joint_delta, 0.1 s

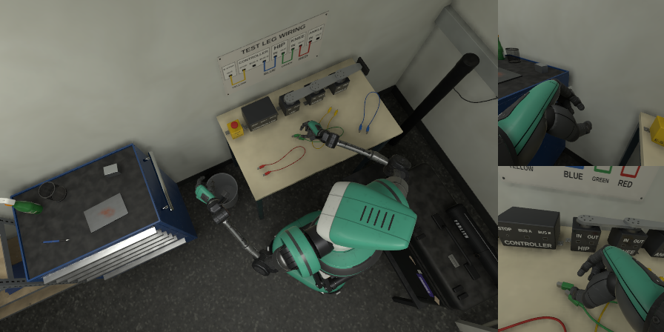R joints 32 48 -38 113 22 -57 80, 564 -165 64, 30 42 -86, 92 -37 14, 12, tips 16 28 124, 15 66 125, 7 43 74, -10 40 65, -21 40 59. L joints 7 22 28 122 33 -61 42, 530 400 199, 67 -38 -63, -67 -67 -31, 12, tips 15 -28 125, 15 -66 125, 6 -44 74, -10 -40 66, -22 -39 59. Torso joints 275. Base. Camera 35 339 1620, 31 -10 -95, -47 -88 -6

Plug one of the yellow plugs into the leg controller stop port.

R505488492486498509492497t500504500i500498500m500500500r500500500l500500501 L500500500500500500500501t500500500i501500500m500500501r500500500l501500500 B500500500
